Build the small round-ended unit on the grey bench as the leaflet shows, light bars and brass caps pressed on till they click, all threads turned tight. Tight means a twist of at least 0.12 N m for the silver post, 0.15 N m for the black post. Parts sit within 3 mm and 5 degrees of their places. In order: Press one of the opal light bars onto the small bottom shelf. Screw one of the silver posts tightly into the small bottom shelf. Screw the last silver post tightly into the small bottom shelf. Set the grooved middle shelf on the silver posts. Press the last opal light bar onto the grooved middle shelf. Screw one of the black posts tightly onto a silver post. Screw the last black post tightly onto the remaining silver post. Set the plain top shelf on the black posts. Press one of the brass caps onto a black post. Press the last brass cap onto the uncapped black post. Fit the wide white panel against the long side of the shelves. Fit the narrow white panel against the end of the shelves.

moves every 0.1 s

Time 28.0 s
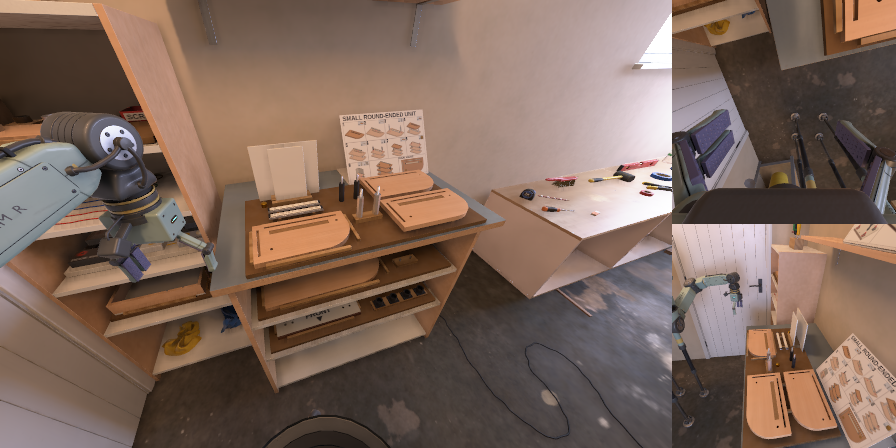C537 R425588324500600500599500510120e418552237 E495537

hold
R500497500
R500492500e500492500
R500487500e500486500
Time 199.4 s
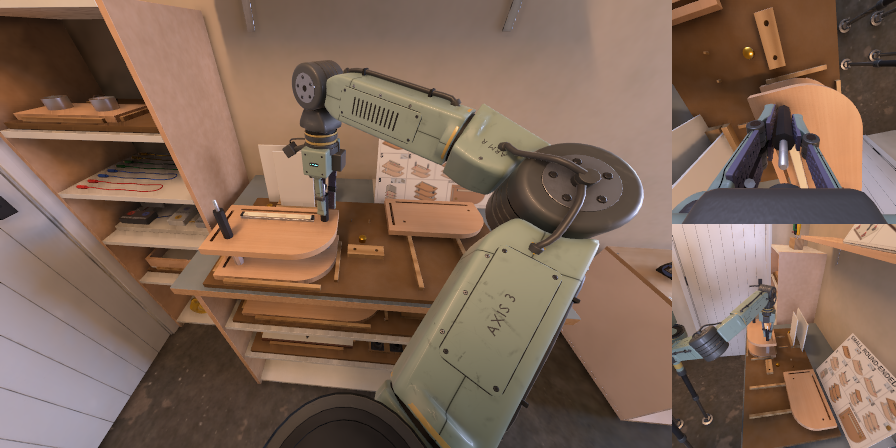C540 R495581362500600500468500405020e560539302 E505540

R500500500500500500500
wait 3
R499500500500475500511
R499501500500450500500e504520512
R499501500499441500500
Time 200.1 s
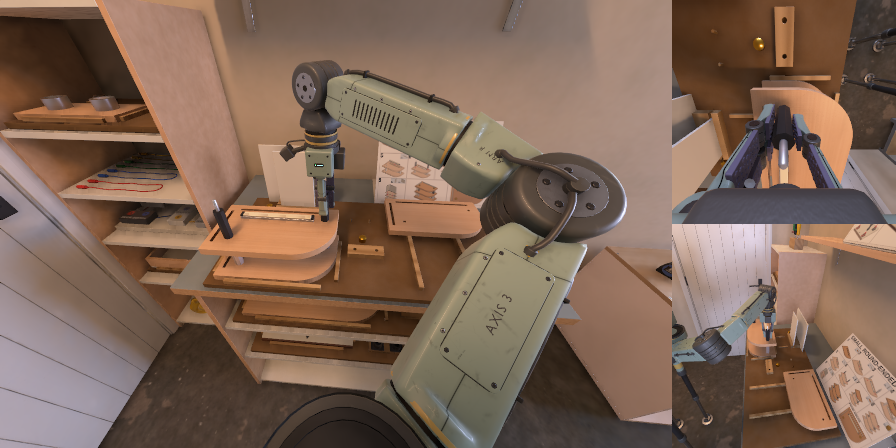C540 R494582362500600500502500400024e561543304 E505540

R500500500500439500500e502522513
R500500500500440501500
R501500500500440500500e500515508
R501500500500441500500e499504503
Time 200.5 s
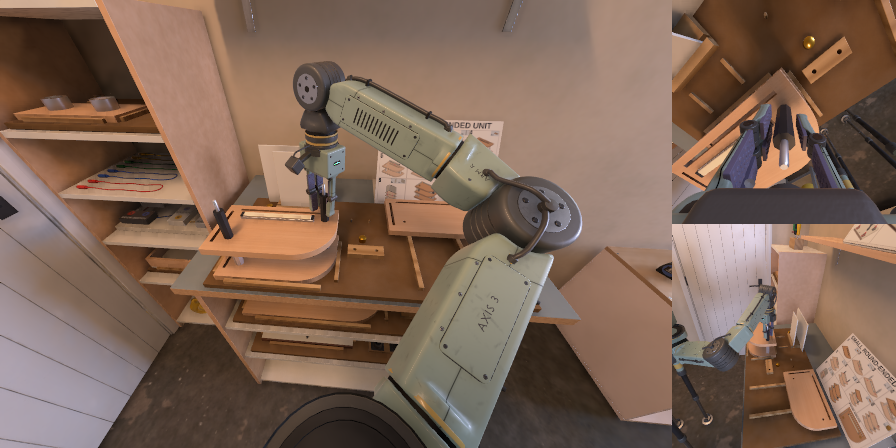C540 R495582362499600500579500439031e561552309 E505540

R500500500500439500500e499497499
R500500500500439500500e499499500
R500500500500440500500e500500500
R499500500500439500500e500502501
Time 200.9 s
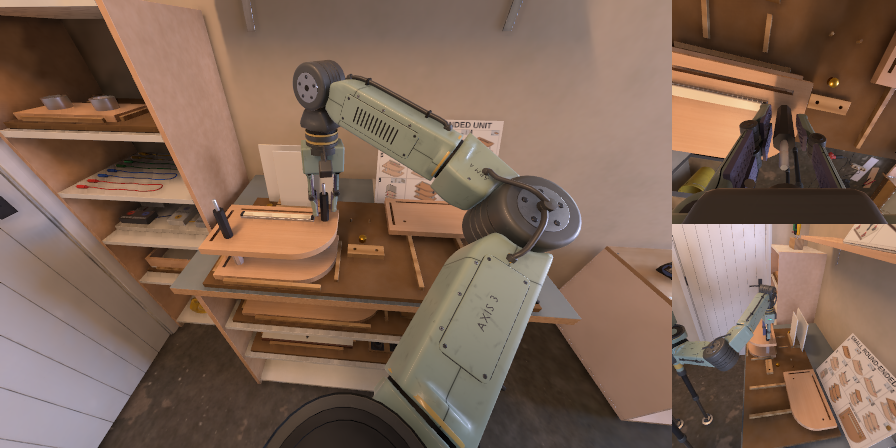C540 R495581362500600499597501524031e561551309 E505540

R500500500500440500500e500497499
R500500500500439500500e500502501
R500500500500439500500e501500499
R499501500500439501500e500501500
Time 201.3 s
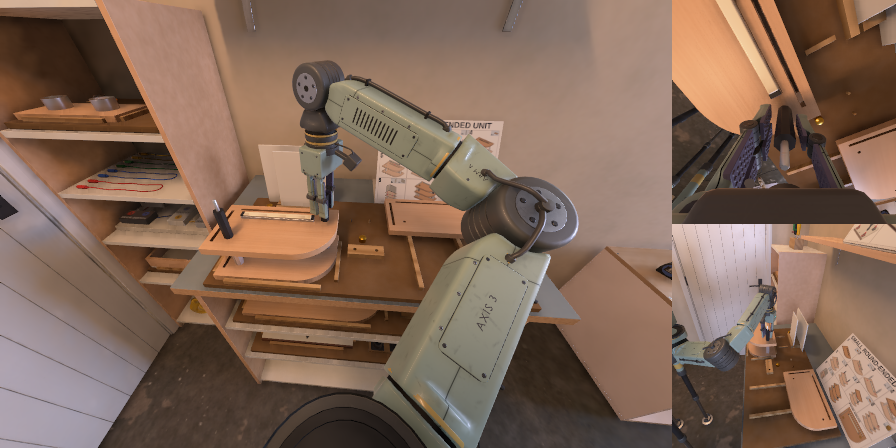C540 R495582362500600499542501591031e561552309 E505540

R500500500500440501500e501497498
R500500500500440500500e500502501
R500500500501440500500e500500500
R500500500500440500500e500499499
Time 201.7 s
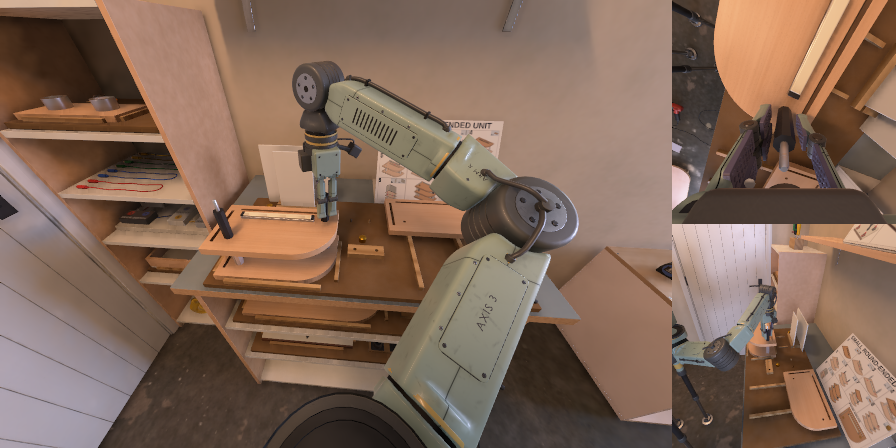C540 R495582362500600499455500590031e561552309 E505540

R500499500500440500500e500498499
R500500500500439501500e500500500
R500500500500439501500e501502500
R500500500500439500500e500502501
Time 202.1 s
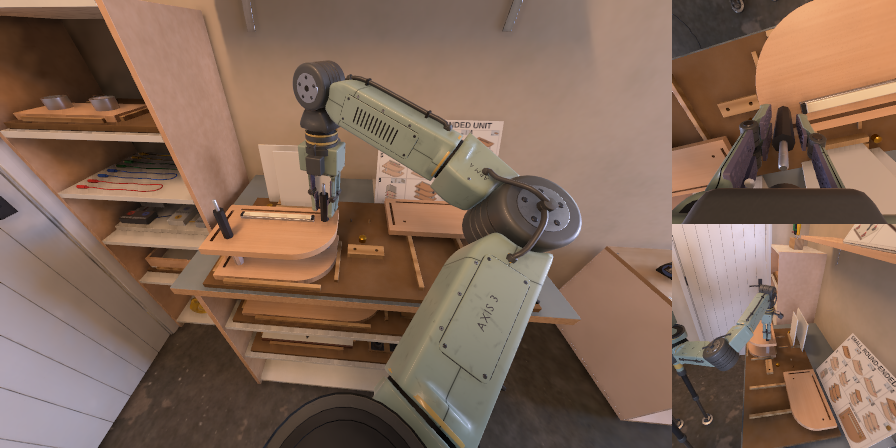C540 R495581362500600499402500522031e561552309 E505540

R500500500501447500469e500498499
R500500500500490500500
R500500500500534500500e500484491
R500500500500556500500e499478487
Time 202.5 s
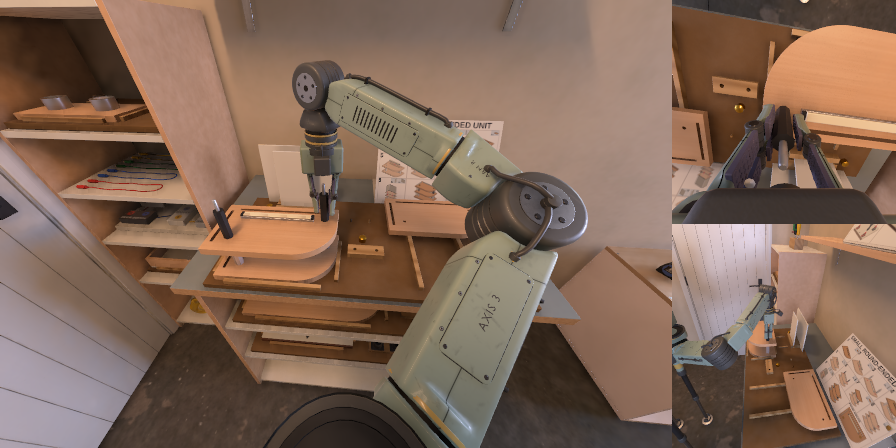C540 R494581362500600499400500493023e561548307 E505540

R500500499500559500500
R500500500500560500500e499491495
R500500500500561500500
R500500499500561500500e499497499
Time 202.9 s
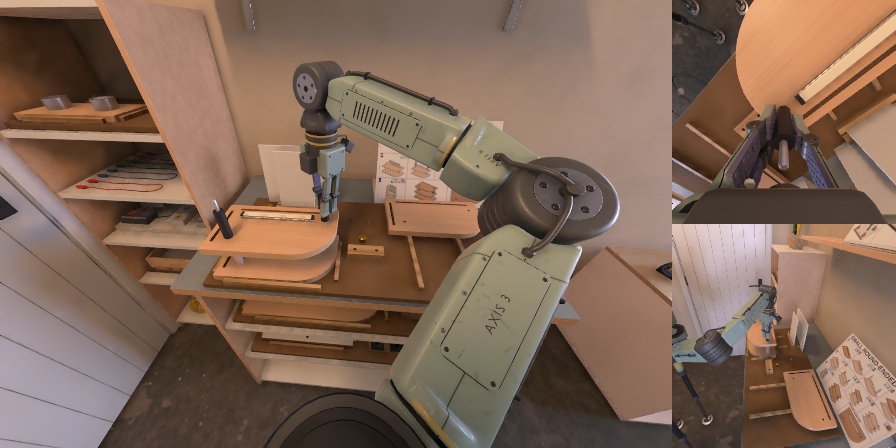C540 R495582362500600500431500572020e561543304 E505540

R500500499499561500500e500505503
R499500499499561500500
R499500499499561500500e499500501
R499500499499559500500e500502502
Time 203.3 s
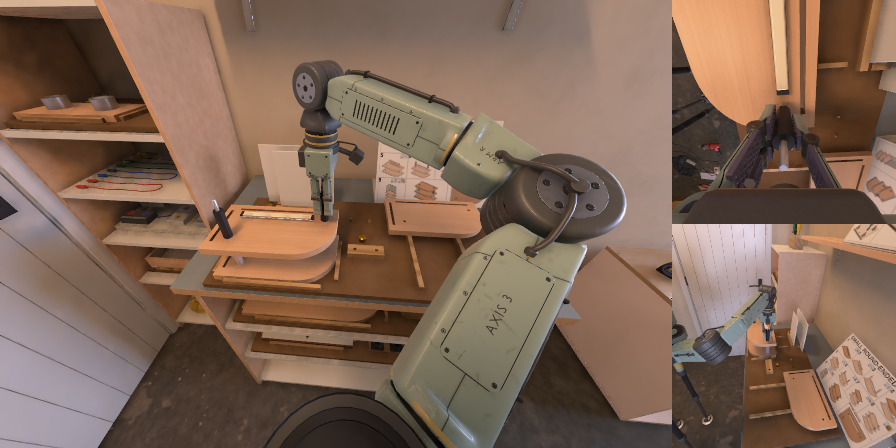C540 R495581362500600500514500599020e561543304 E505540

R499500500499559500500e499500501
R499500499499560500500e499501502
R499500499499561500500e500499500
R499500499499561500500e500501501
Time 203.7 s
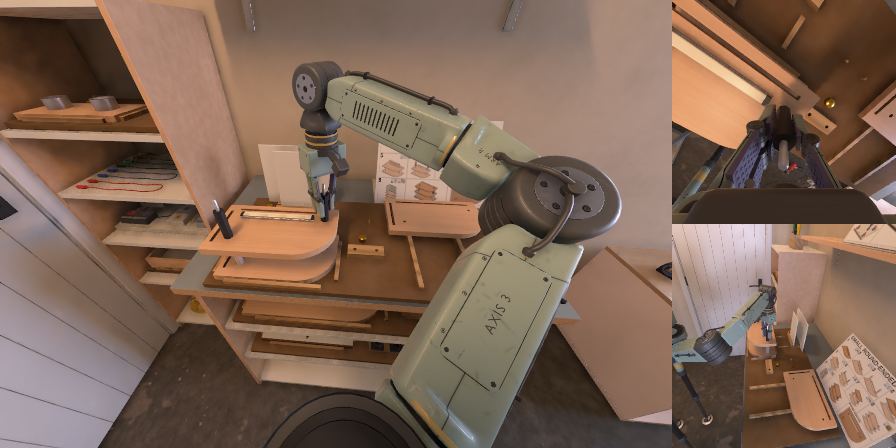C540 R495582362500600500591500542020e561543304 E505540

R499500499500561500500e500504502
R499500500500560500500e500501500
R499500500500560500500e500501501
R499500500500561500500e500498499
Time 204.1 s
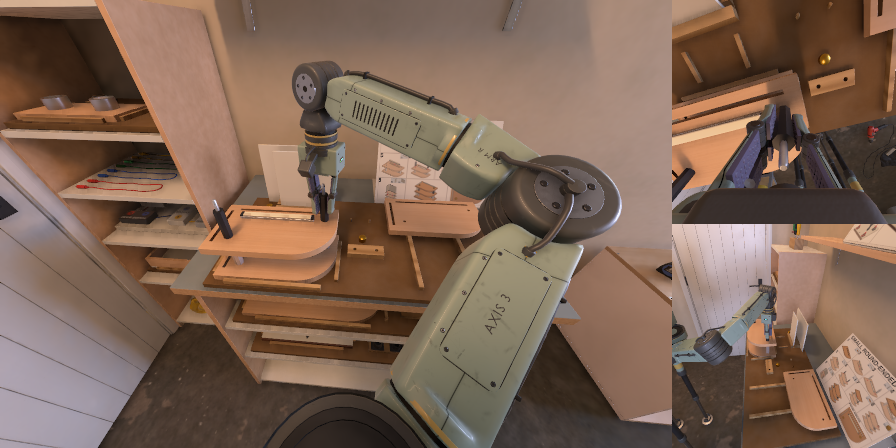C540 R495582362500600500594500465020e561543304 E505540

R499500500500560500500e500500500
R499500500500560500500e500501500
R499500500500560500500e500499500
R499500500500559500500
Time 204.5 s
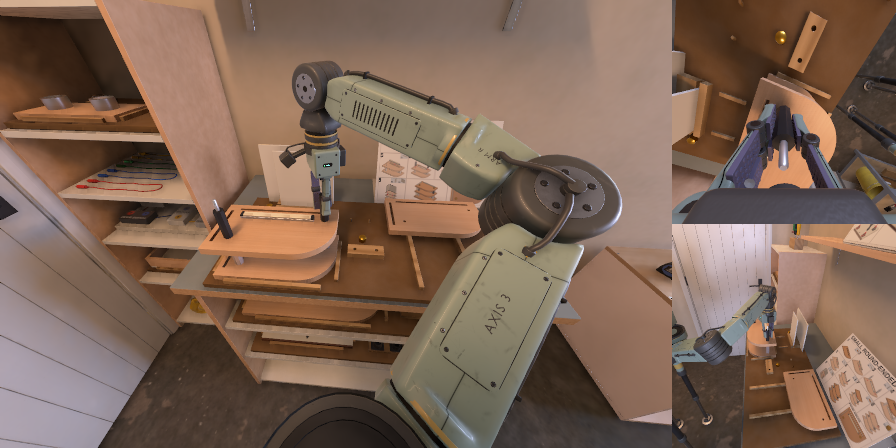C540 R495582362500600500521500402020e561543304 E505540

R499500500500555500500e499494497
R499500500500536500500
R500500500500514500500e500504502
hold
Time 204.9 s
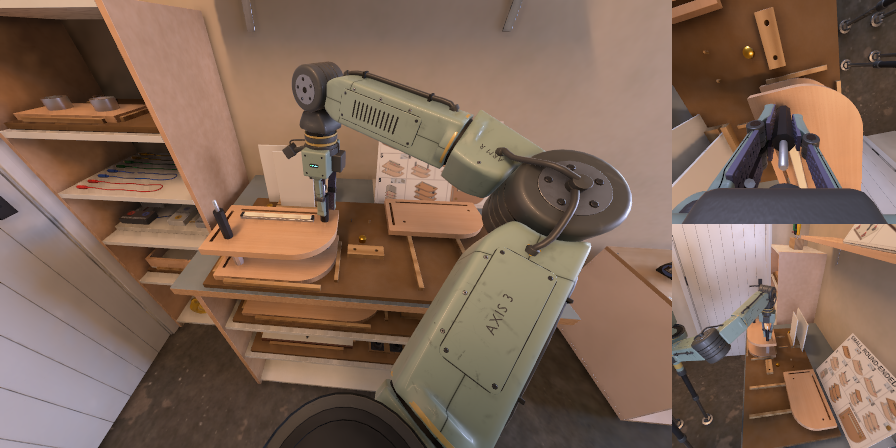C540 R495582362500600500468500405020e560541303 E505540

hold
R499500500500475501511
R499500500500450501500e503519511
R499500500500440500500
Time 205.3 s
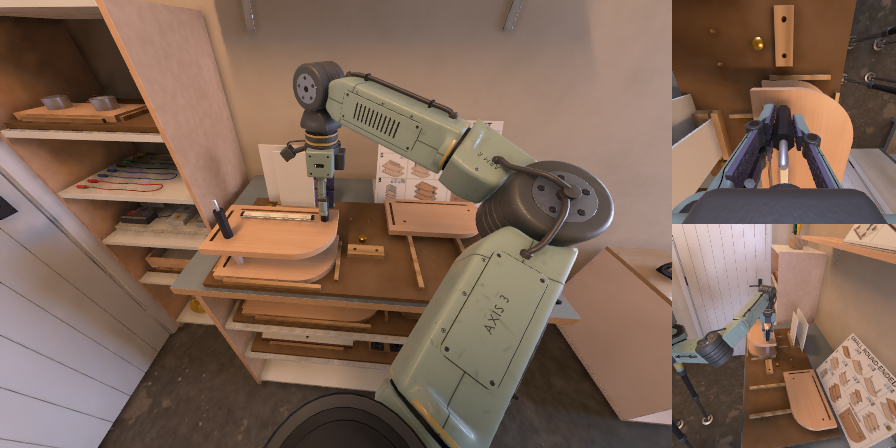C540 R495582362499600500491500400022e561546306 E505540

R500500500500439500500
R500500500500441500500e500514508
R501501500500439500500e499503502
R500500500500440500500e499499500
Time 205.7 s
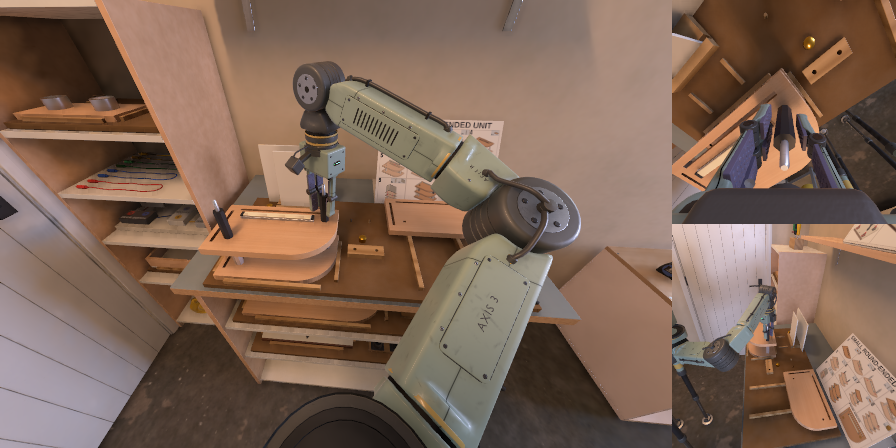C540 R495582361499600500580500440031e561552309 E505540

R500500500500440500500e499500501
R500500500500440500500e500497499
R500500500500441500500e500501501
R500500500500439500500e500500500
